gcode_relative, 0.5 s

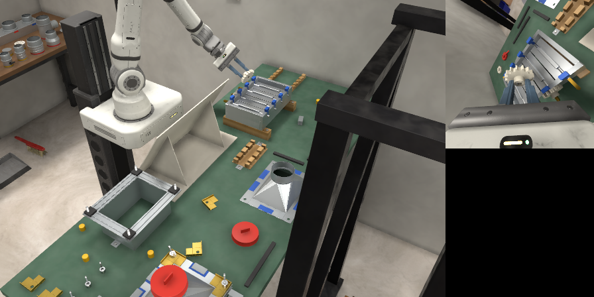R 375 334 210, 72 26 -64, -37 -64 -67, 22. Base. Camera 1162 -929 1051, -44 63 -64, 82 57 -1

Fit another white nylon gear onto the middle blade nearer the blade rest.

G91 G1 X-76.6 Y18.6 Z-50.6 A-18.0 B-3.8 C10.2 S0.4
